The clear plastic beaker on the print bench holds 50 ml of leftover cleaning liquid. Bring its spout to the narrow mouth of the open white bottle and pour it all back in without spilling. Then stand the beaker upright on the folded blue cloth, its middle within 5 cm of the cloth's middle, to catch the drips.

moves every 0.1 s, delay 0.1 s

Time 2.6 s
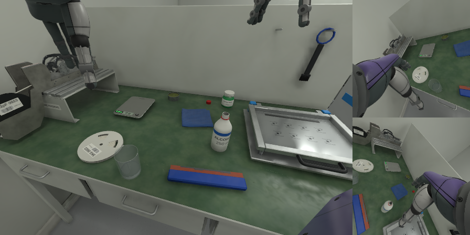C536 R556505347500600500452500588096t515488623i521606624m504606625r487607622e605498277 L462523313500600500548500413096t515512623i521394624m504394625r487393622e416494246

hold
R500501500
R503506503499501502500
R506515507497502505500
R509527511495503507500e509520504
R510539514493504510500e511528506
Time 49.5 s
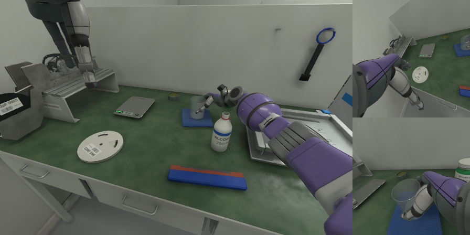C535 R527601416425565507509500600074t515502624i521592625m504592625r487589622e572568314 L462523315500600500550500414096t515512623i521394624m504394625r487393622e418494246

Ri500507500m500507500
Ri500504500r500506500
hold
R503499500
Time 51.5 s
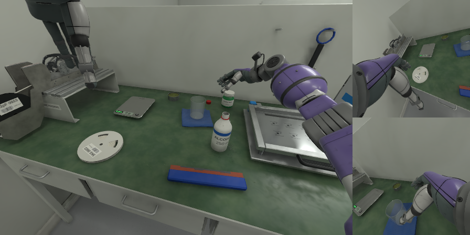C536 R553570410425565508511500599092t515493624i521601625m504600626r487601622e586553308 L462522313500600500548500413096t515512623i521394624m504394625r487393622e416494246

hold
hold
hold
hold
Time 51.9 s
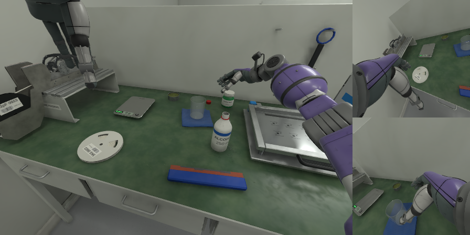C536 R553570410425565508511500599092t515493624i521601625m504600626r487601622e586553308 L462522313500600500548500413096t515512623i521394624m504394625r487393622e416494246

hold
hold
hold
hold
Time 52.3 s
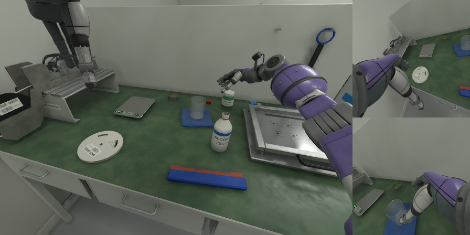C536 R553571410425565508511500599092t515493624i521601625m504600626r487601622e586553308 L462522313500600500548500413096t515512623i521394624m504394625r487393622e416494246

hold
hold
hold
hold
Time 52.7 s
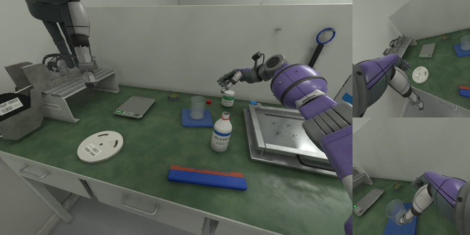C536 R553571410425565508511500599092t515493624i521601625m504600626r487601622e586553308 L462522313500600500548500413096t515512623i521394624m504394625r487393622e416494246

done
